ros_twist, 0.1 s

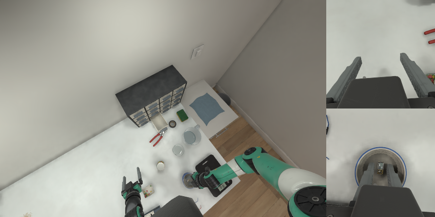R -6 -74 775, -2 38 -92, 100 5 0, 25. L 241 199 900, 58 0 -81, 0 -100 0, 80. Base. Camera 247 -30 1654, 30 -20 -93, -54 -84 0

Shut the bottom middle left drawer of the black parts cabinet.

right_twist: {linear: {x: 0.005, y: 0.011, z: 0.200}, angular: {x: 0.00, y: 0.00, z: -0.09}}
right_gripper: {position: 0.025}
left_twist: {linear: {x: 0.000, y: 0.000, z: 0.000}, angular: {x: 0.00, y: 0.00, z: 0.00}}
left_gripper: {position: 0.080}
cmd_vel: {linear: {x: 0.000, y: 0.000}, angular: {z: 0.00}}
